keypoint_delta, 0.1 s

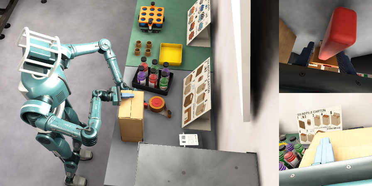R -75 1542 1098, 97 19 13, 14 -1 -99, 0. L -12 1822 1222, 68 71 -20, 27 1 96, 52. Base. Camera 2703, -2 81 59, 100 2 0

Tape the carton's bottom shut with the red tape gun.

R501501500498502505500502496 L507508499 B500500500
